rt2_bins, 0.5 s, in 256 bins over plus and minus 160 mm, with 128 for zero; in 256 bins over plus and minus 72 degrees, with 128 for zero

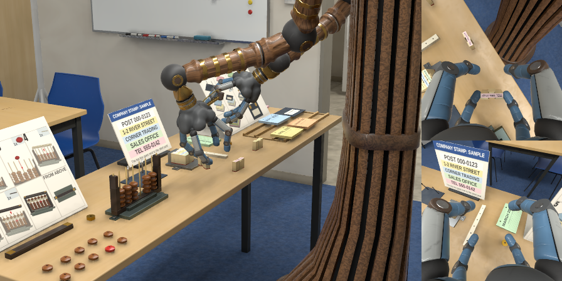R 422 -341 163, 78 -1 -63, -46 -69 -55, 105, tips 0 -62 178, 63 0 178, 0 63 179, -62 0 179. L 408 36 115, -37 -25 -89, -92 24 32, 80, tips 0 50 178, 49 0 178, 1 -50 179, -51 1 178. Base. Camera 189 2066 772, 10 -95 -29, -99 -11 -1

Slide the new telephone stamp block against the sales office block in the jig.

0 128 128 128 128 128 128 117 128 128 128 128 128 128 128 128 128 128 128 128 145 65 129 128 127 66 152 128 128 128 128 128 128 128 128 128 128 128 128 128 128 128
